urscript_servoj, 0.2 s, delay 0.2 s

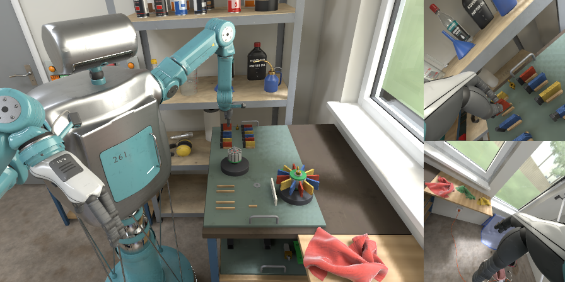R joints 80 58 -30 135 79 -115 60, 390 -266 1179, 0 0 -100, 100 0 0, 96, tips 15 -12 123, 21 106 124, 4 106 125. L joints -19 126 -64 121 -134 33 5, 82 632 878, 0 0 -100, 57 -82 0, 0, tips 15 -39 124, 16 -55 125, 6 -44 66. Torso joints 318. Base. Camera 770 -412 1541, -52 68 -52, 81 58 -6
servoj([1.4049, 1.0100, -0.5224, 2.3546, 1.3765, -2.0138, 1.0544]) # right
rq_move(0) # right
set_thumb([0.015, -0.012, 0.123]) # right
set_index([0.021, 0.106, 0.124]) # right
set_middle([0.004, 0.106, 0.125]) # right
servoj([-0.3357, 2.1949, -1.1207, 2.1130, -2.3391, 0.5795, 0.0808]) # left
rq_move(255) # left
set_thumb([0.015, -0.039, 0.124]) # left
set_index([0.016, -0.055, 0.125]) # left
set_middle([0.006, -0.044, 0.066]) # left
set_torso([0.318])
set_base([0.000, 0.000, 0.0000])

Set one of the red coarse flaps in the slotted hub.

servoj([1.4077, 1.0097, -0.5206, 2.3579, 1.3808, -2.0166, 1.0584]) # right
servoj([-0.3876, 2.3874, -0.8957, 2.1509, -1.5145, 0.6507, -0.1653]) # left
set_thumb([0.016, -0.048, 0.121]) # left
set_index([0.018, -0.047, 0.122]) # left
set_middle([0.006, -0.045, 0.063]) # left
set_base([0.000, 0.000, 0.0001])
